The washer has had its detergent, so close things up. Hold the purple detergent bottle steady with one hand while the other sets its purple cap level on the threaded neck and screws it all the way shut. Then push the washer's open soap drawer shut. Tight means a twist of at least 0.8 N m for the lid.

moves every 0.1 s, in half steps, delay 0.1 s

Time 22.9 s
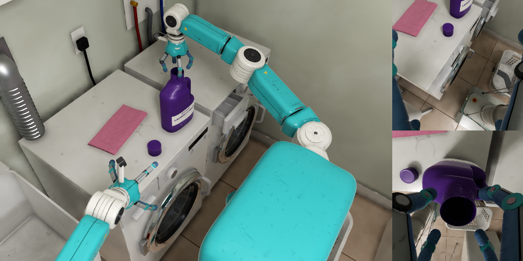C549 R492708510500600500597500525071t500458623i543500623m500543623r457500623e551673472 L466711382515567573569440540126t500588613i588500614m500412614r412500614e441673273

R502526498t500505500i495500500m500495500r505500500
R500516498t500505500i495500500m500495500r505500500
Rt500505500i495500500m500495500r505500500
Rt500506500i495500500m500495500r505500500
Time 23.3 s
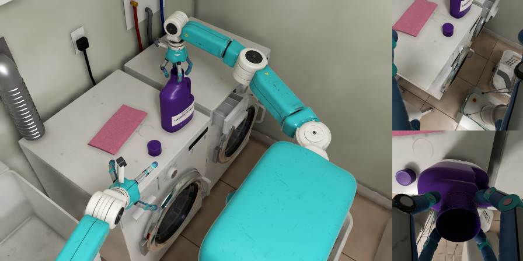C549 R492714510500600500597500525060t500464623i537500623m500537623r463500623e553676474 L466711382515567573569440540126t500588613i588500614m500412614r412500614e441673273

Rt500506500i495500500m500495500r505500500
Rt500506500i495500500m500495500r505500500
Rt500506500i495500500m500499500r505500500
Rt500501500i495500500m500501500r502500500
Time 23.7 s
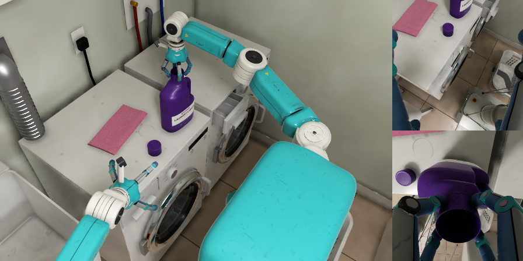C549 R492715510500600500597500525049t500471624i532500623m500533623r468500623e554676474 L466711382515567573569440540126t500588613i588500614m500412614r412500614e441673273

Rt500506498i493500498m500491498r508500498
Rt500516493i478500491m500475491r523500491
Rt500526487i466500482m500463482r535500482
R502492498t500527485i464500479m500461478r537500478 L500498498
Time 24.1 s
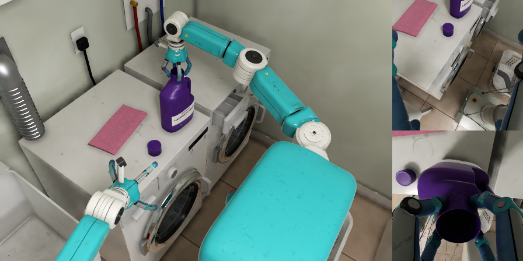C549 R492715510500600500597500525046t500472623i529500623m500532623r470500623e553676474 L466711382515567573569440540126t500588613i588500614m500412614r412500614e441673273

R505476495r536500479 L499504494504502499500
R506454489m500462479 L498512489511502498500e506508477
R508428481t500526486 L495522483518504499500
R507414471r536500479 L494530477525506498500
